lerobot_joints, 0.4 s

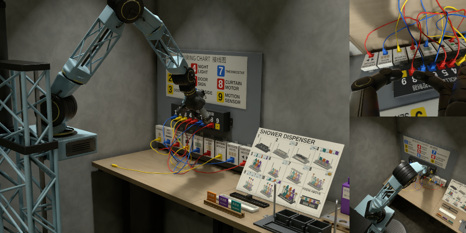R joints 56 32 45 116 -37 11 -62, 753 -176 268, 56 7 -83, 19 96 21, 23, tips 0 -24 158, 30 125 157, 0 22 160, -30 125 157. Torso joints 511. Base. Camera -885 -1632 700, 69 70 -18, 71 -71 0
{"j1.pos": 56.1, "j2.pos": 32.2, "j3.pos": 45.3, "j4.pos": 115.9, "j5.pos": -36.9, "j6.pos": 11.1, "j7.pos": -62.4, "grip.pos": 15, "thumb_x.pos": 0.0, "thumb_y.pos": -24.3, "thumb_z.pos": 157.6, "index_x.pos": 30.3, "index_y.pos": 125.1, "index_z.pos": 156.6, "middle_x.pos": 0.0, "middle_y.pos": 21.8, "middle_z.pos": 159.6, "ring_x.pos": -30.3, "ring_y.pos": 124.9, "ring_z.pos": 156.9, "t1.pos": 510.7, "forward.pos": 0.0, "left.pos": 0.0, "turn_left.pos": 0.0}

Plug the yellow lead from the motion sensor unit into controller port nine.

{"j1.pos": 46.9, "j2.pos": 26.3, "j3.pos": 33.9, "j4.pos": 119.0, "j5.pos": -38.0, "j6.pos": 6.2, "j7.pos": -55.5, "grip.pos": 15, "thumb_x.pos": 0.0, "thumb_y.pos": -24.6, "thumb_z.pos": 157.6, "index_x.pos": 30.3, "index_y.pos": 125.0, "index_z.pos": 156.7, "middle_x.pos": 0.0, "middle_y.pos": 22.3, "middle_z.pos": 159.7, "ring_x.pos": -30.3, "ring_y.pos": 124.7, "ring_z.pos": 157.1, "t1.pos": 510.7, "forward.pos": -0.1, "left.pos": 0.0, "turn_left.pos": 0.0}
